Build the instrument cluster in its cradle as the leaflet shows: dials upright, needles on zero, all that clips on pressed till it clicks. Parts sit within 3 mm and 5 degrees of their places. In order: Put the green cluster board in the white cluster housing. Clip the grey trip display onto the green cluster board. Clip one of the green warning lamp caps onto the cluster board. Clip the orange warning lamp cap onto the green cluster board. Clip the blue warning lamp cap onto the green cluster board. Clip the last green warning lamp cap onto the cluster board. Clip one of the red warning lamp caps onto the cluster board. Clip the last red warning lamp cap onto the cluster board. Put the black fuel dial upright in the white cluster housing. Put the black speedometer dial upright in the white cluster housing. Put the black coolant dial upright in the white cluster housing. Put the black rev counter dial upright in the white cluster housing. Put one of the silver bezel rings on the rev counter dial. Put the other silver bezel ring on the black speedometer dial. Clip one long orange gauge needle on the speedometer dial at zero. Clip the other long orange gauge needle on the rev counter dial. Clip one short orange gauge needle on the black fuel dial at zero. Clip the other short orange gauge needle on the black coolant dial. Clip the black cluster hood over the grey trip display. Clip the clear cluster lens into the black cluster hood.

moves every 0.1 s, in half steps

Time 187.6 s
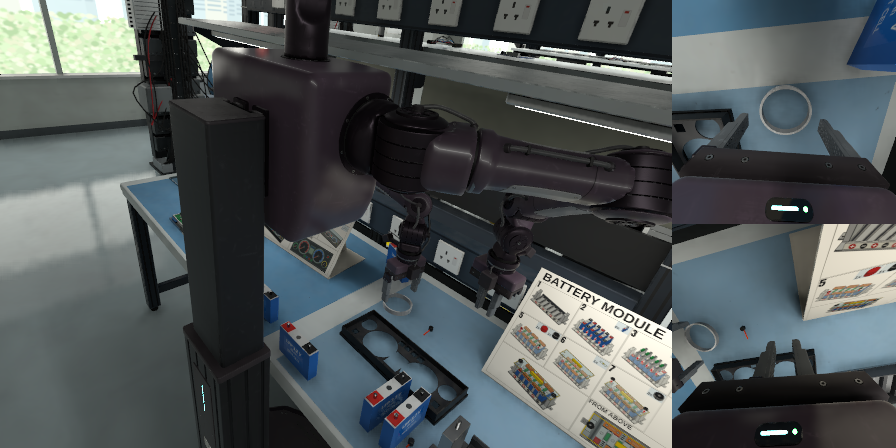C528 R602650434500600501556501417023e599540372 L561679481500600500586500552101e500577510

hold
hold
hold
hold
L499522501
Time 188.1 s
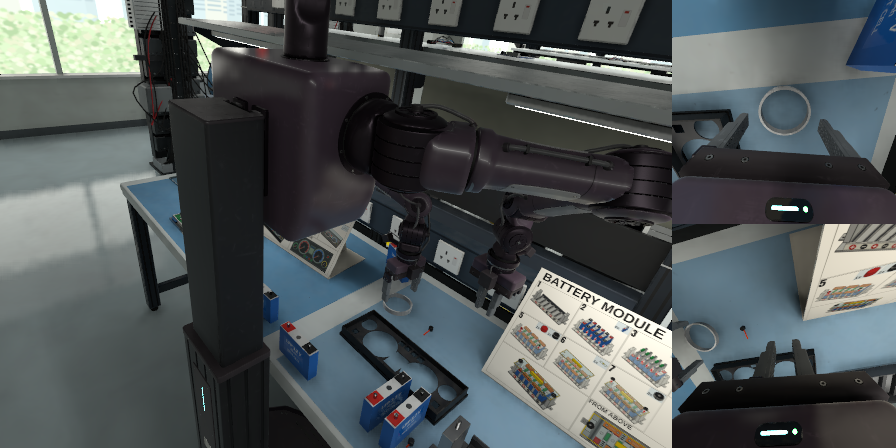C528 R602650435500600500556500417023e599540372 L561679481500600500586500552101e500577510

R497498500 L499544501
L499544501
L499534501500500500500
L497518500
hold
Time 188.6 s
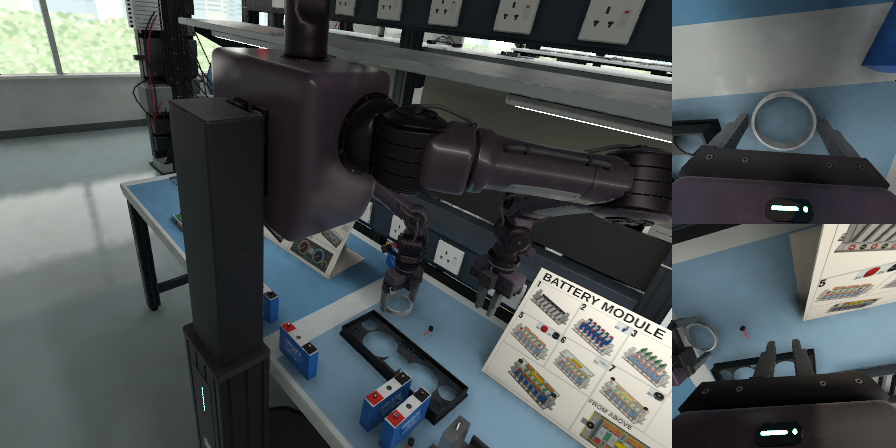C528 R602650435500600500556500417023e599540372 L561689481500600500586500552101e502581505

L497498500
hold
L497498500500500500477
hold
hold
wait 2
